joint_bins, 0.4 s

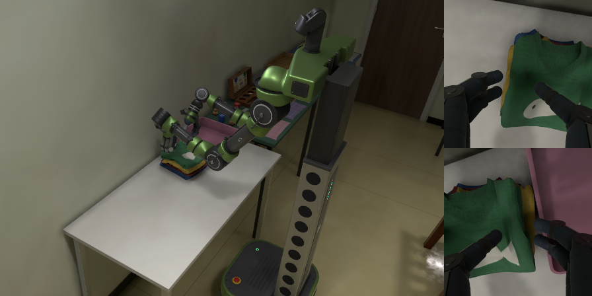R joints -8 24 86 39 -92 116, 620 -69 144, 3 3 -100, -18 -98 -4, 40, tips 0 -29 145, 12 28 146, -12 28 147. L joints -5 28 80 43 -97 105, 637 91 145, 4 -5 -100, 3 -100 5, 40, tips 0 29 146, 12 -28 147, -12 -28 147. Torso joints 649. Base. Camera -384 1524 1328, 38 -74 -55, -87 -49 8

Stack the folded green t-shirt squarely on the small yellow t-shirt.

137 119 154 129 115 131 162 128 118 128 128 137 128 128 138 128 137 118 157 128 117 137 160 128 137 128 128 119 128 128 119 128 128 128 128 128
